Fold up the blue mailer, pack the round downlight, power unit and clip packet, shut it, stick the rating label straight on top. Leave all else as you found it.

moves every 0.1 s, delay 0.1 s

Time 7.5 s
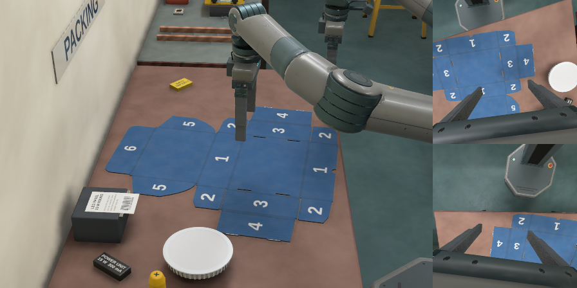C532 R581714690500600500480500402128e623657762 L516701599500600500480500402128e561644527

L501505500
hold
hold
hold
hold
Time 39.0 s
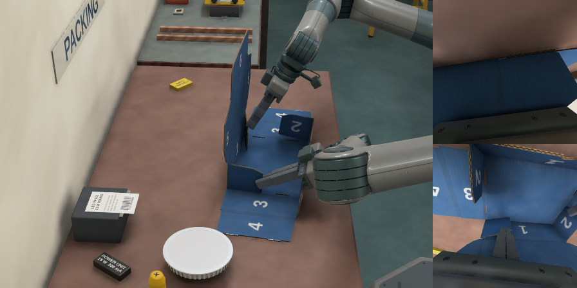C532 R522731652452588500481490402000e590669729 L525744599414548517481500402002e559677514

R530487552504499482500e522484527 L500510500500500502500
R530498559503499480500
R527506562502499481500
R523511563501499483500
R520516563500500486500
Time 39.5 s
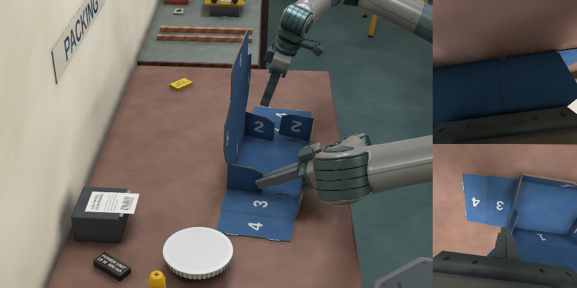C532 R533727674474597503481498402000e599663740 L525744599414548517481500402002e559677515

R517518562499500488500
R516520562499500489500
R515520561498500489500
R515523560498500489500e522514523
R513525557498500490500
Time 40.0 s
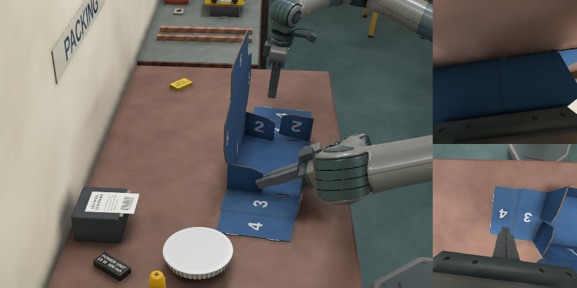C532 R540735699491600501481499402000e609669753 L525744600414548517481500402002e559677514

R510533543499500493500 L500512499
R507538527500500496500 L500513499
R503533512 L500514499
R501523504
hold
